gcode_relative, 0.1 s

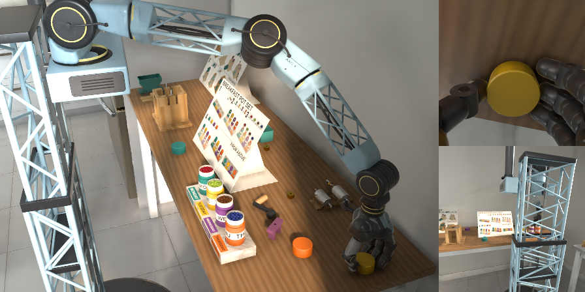R 752 -437 27, 1 0 -100, 95 31 0, 55, tips 0 -39 176, 30 35 178, 0 40 179, -30 35 178. Base. Camera 157 -1294 969, 18 85 -50, 97 -23 -3

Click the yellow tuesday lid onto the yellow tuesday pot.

G91 G1 X0.0 Y-0.2 Z1.2 A0.0 B0.0 C0.0 S38.3
M100 (thumb) 0.0 4.9 -2.6
M100 (index) 0.0 -3.1 -1.2
M100 (middle) 0.0 -3.3 -1.1
M100 (ring) 0.0 -3.1 -1.2
